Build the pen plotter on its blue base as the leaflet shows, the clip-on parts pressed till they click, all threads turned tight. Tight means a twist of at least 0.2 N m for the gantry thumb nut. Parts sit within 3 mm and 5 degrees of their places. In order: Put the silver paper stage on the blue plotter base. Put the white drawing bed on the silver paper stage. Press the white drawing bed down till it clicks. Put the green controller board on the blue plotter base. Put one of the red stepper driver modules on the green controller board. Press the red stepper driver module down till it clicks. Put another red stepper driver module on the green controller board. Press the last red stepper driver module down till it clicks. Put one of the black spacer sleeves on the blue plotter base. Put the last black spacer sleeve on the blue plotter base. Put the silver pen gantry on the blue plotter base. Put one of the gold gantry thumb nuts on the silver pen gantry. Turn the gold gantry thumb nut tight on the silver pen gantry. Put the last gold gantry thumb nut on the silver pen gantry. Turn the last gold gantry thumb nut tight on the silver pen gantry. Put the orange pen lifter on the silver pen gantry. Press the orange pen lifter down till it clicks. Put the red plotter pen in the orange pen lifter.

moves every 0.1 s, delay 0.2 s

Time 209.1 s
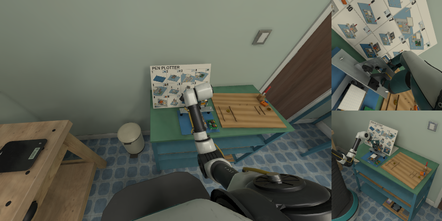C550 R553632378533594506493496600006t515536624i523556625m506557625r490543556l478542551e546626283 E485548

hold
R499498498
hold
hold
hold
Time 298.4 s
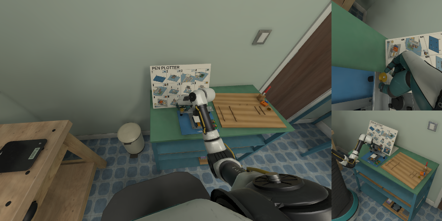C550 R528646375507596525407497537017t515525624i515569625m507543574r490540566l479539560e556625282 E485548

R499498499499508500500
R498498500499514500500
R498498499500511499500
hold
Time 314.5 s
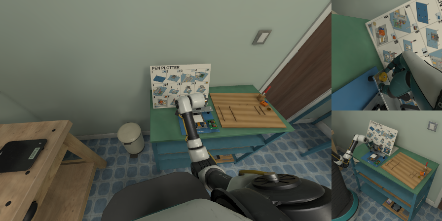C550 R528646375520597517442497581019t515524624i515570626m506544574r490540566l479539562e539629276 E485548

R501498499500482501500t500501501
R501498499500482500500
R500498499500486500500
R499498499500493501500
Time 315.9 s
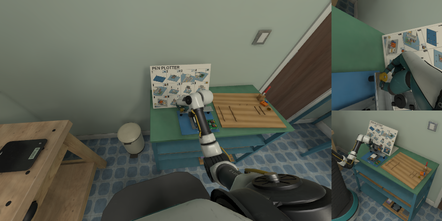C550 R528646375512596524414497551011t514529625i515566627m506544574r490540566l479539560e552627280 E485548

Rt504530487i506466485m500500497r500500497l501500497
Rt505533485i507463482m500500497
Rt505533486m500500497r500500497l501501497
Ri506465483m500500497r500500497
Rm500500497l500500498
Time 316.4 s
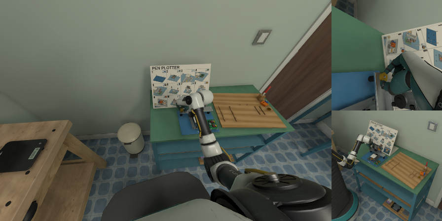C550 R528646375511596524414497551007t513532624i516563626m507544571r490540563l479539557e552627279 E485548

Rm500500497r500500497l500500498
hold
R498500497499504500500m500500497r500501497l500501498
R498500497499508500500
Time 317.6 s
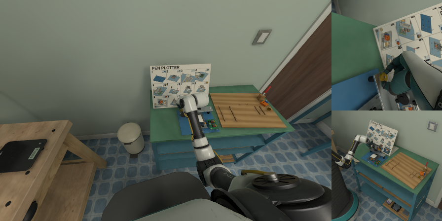C550 R528646375517596520431497572006t509532624i516562626m507545562r490543556l478541551e544629276 E485548

hold
hold
R499498499500500500500t513533486
hold
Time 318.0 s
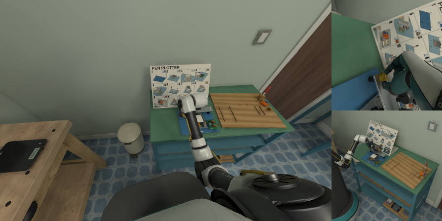C550 R528646375518596520434497575006t509532624i515562626m507545562r490543556l478541551e542629276 E485548

Rt513533485i506468485
hold
Rt510529488i505473488
Rt504512496i501488496
Rt499499500i499500500
Rt499497500i499503500
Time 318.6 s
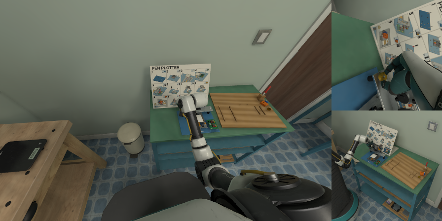C550 R528646375518596520434497575006t512532624i516561626m507545562r490543556l478541551e542629276 E485548

Rt501496500i500504500
Rt503493500i500508499m500499504r500498504l500500502
Rt505494500l500499503
Rt504496500i500503500m500499508r500498507l501498506
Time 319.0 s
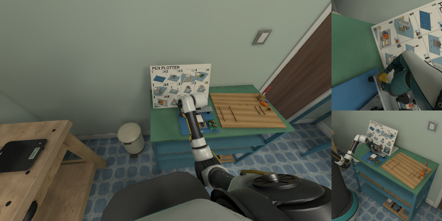C550 R528646375518596520434497575013t510528624i515565626m507545562r490543556l478541551e542629276 E485548

Rt503499500m499499507r500500504
R499500498500495500500t502500500m499500506r500500504l500500503
R499501498500489500500t502501500i500499500m500500502r500500502l500500502
R500501498500486500500m500500502r500500502l500500502
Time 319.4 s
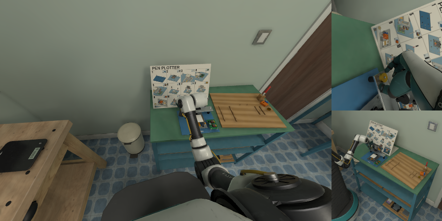C550 R528646375518596520434497575019t514523624i515570626m506543571r490541562l479539557e542629276 E485548

R501501499500485500500m500500502r500500502
R501501499500485501500t502501501
R501501500500485501500r500499501l500500501
R501502500500489500500t500501501r500499501
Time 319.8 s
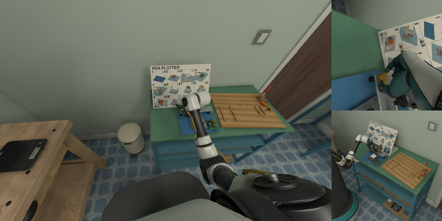C550 R528646375514596523420497560017t516524624i515570626m506543573r490541565l478539559e548628279 E485548

Rt499500500
Rt498500500
Rt498499500
Rt498499500
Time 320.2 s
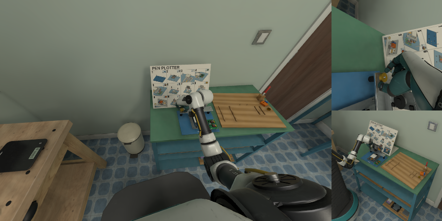C550 R528646375511596524413497550016t517526625i515570626m506543574r490540566l478539559e552627280 E485548

R500503499t498499500
R500505499499499500500t498499500
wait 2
Rt499498500
hold
Rt499501501i500496500
Rt500503501i500494500
Ri500494500
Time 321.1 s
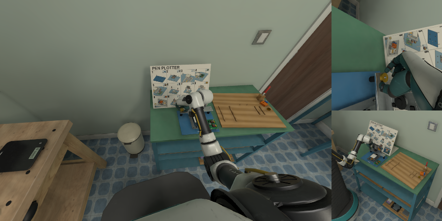C550 R528646375511597523413498549016t515526624i515570626m506543574r490540566l478539559e552626281 E485548

Rt500505500i500494500
Rt500506500i500499500
R500505500500500501500i500499499
Rt501507499
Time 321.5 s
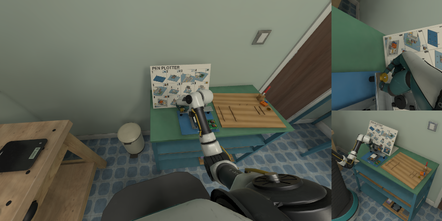C550 R528646375511597523413498549012t514527625i515565626m506543574r490540566l478539559e552626281 E485548

Rt502511497i502486497r500500499l501500499
Rt503522492i504474491m500500497r500500497l501500498
Rt505532486i506464484l501500497
Rm500500497r500500497
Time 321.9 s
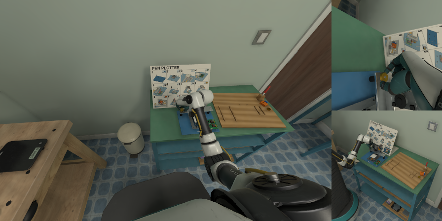C550 R528646375510597524413497549009t513530625i516565626m506544574r490540566l479539559e552627281 E485548

Rt506532486m500500497r500500497l500500498
Ri505468485m500500497r500500497l500500498
Rm500500497r500500497l500500498
hold
Rt507532487m500500497r500501497l501501498
hold
Rm500500497l500501498
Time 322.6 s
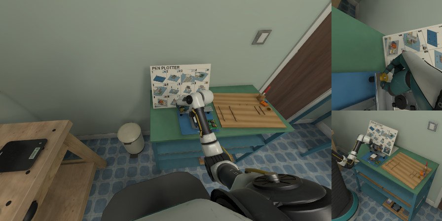C550 R528646375510597524413497549008t513531624i516562626m506544568r490540560l479540554e553627281 E485548

Rm500500497r499501498l500501498
hold
hold
R500502500t508532487m500501499r500501499l500501499
R500500500
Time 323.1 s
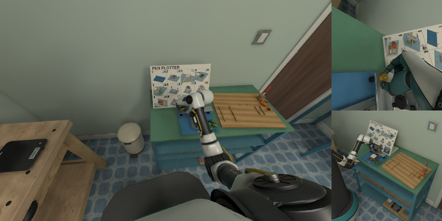C550 R528646375510597524413497549008t513531624i516562626m506544563r490541557l479541551e553627281 E485548

hold
R499500499
hold
hold
R499500499500504500500
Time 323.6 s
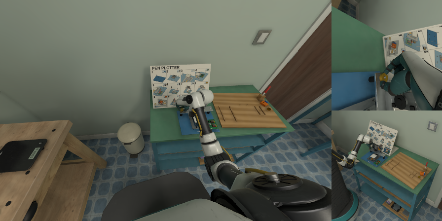C550 R528646375510597524413497549008t514530624i516562626m506545563r490542556l478542551e553626280 E485548

R499500499500508500500
R499500499500510500500
R499500499500510499500t509533486r500501500
R499500500500510499500
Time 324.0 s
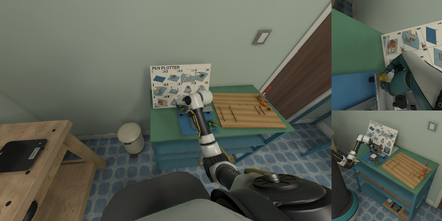C550 R527646375511597523416497555009t512530624i517562626m506545563r490542556l478542551e551627280 E485548

R499500500500510499500
R500500499500510500500
R500500499500510499500t512534486i504470486
R500500500500507499500
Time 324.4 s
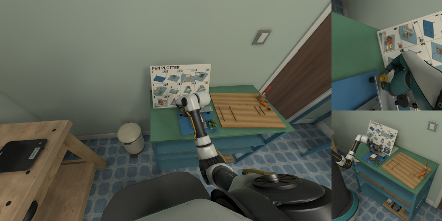C550 R527646375514597521425497566009t510530624i517561626m506545563r490543556l478542551e547628278 E485548

Rt515534485
hold
hold
R498498498500500500500
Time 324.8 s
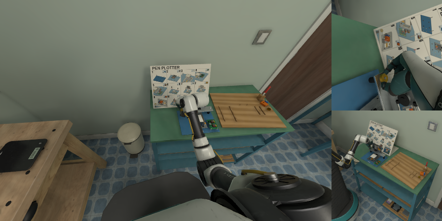C550 R528646375516597521429496571009t511530624i516561625m506545563r490543556l478542551e545629277 E485548

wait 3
Rt509528489i504474489
Rt504512497i501489497
R496499496499501500500t500499500i499500500
Rt500497500i499503500
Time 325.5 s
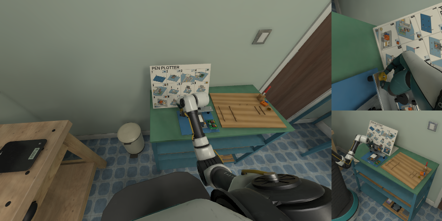C550 R528646375516596521429497571008t515531624i517562626m506545563r490543556l478542551e544629277 E485548

Rt501496500i500504500
Rt502495499i500506499m500499504r500499502l500498503
Rt503496500i500506499r500498506l500499503
Ri500504500m500500506r500499505l501498506
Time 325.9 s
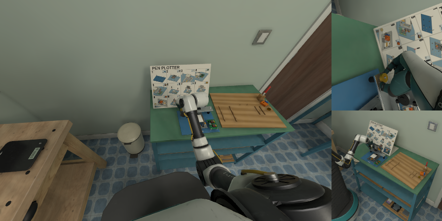C550 R528646375517597520430497571014t513526624i516565626m506545563r490543556l478542551e544629277 E485548

R500499499500499500500i500501500m500500506r500499503l500499504
R500498499500494500500m500500506r500500502l500500503
R501498499501488500500i500498500m500500502r500500502l500500502
R501498500501485500500m500500502r500500502
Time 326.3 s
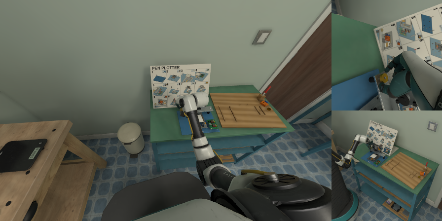C550 R528646375516597520429498570018t515524624i516570625m506544570r490541561l478540556e544629277 E485548

R501498499500484500500m500500502r500500502
R500498499500484500500r500500502l500500501
R500498499500484501500t500501500m500500502
R500498499500489501500t499501500r500500502
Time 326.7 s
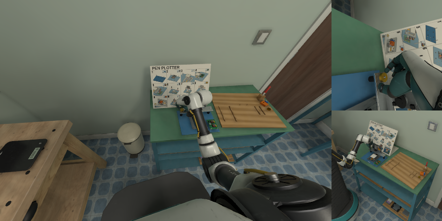C550 R528646375512597523415498553018t516523624i516569625m507544573r490541564l478540558e550627279 E485548

Rt499502500r500499501l501499501
Rr500499501
hold
hold
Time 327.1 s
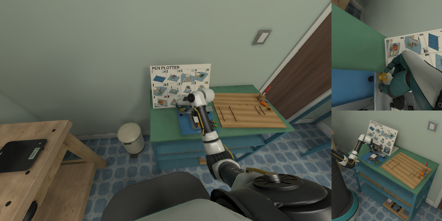C550 R528646375508597524409497542017t515525624i516569625m507544574r490540566l479539559e554625281 E485548

R499499498t500504500i500495500
R499500498
Rt500504500i500495500
R499500499t500504500i499499500
Rt500505500
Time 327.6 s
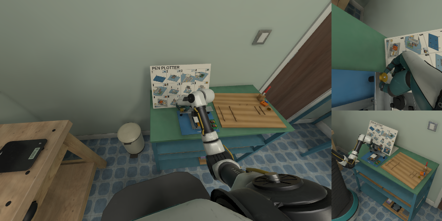C550 R528646375508597525409497542012t514528624i516565626m507544574r490540566l479539560e554626281 E485548

hold
Rt502511497i502487496m500500499r500500499l500500499
Rt503522492i504475491m500500497r500500497l500500497
Rt504531487i506467485
Rm500500497r500500497
Rt505531487m500500497r500500497l501501498
Rm500500497l501501498
Rm500500497r500500497l501501498
R499500499500503499500m500500497r500500497l500500498
R498499498500506499500
